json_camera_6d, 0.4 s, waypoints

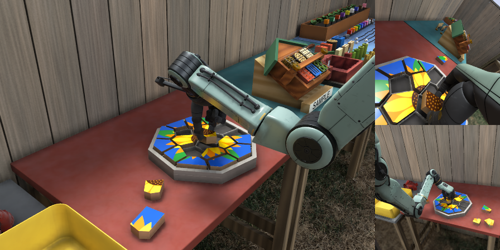R 57 17 1071, 0 88 47, 62 -37 69, 21, tips 19 27 148, 20 80 150, 8 54 76, -13 52 67. Base. Camera 606, 0 -88 -47
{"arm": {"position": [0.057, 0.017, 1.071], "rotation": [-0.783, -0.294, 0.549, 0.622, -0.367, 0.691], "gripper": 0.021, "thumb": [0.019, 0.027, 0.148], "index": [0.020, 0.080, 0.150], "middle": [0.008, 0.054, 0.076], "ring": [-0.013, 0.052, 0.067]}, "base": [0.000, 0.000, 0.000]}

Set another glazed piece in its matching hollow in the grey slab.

{"arm": {"position": [0.058, 0.020, 1.073], "rotation": [-0.783, -0.291, 0.550, 0.622, -0.366, 0.692], "gripper": 0.006, "thumb": [0.022, 0.046, 0.144], "index": [0.023, 0.063, 0.145], "middle": [0.008, 0.054, 0.075], "ring": [-0.013, 0.052, 0.067]}, "base": [0.000, 0.000, 0.000]}
